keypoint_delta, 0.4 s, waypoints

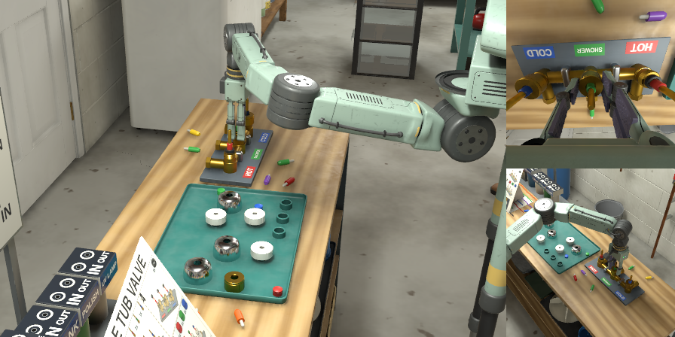R -28 788 1682, 0 100 0, -25 0 -97, 38. Camera 869, 1 47 88, 100 -1 0

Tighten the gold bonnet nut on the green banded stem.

R500500499491500465509500536
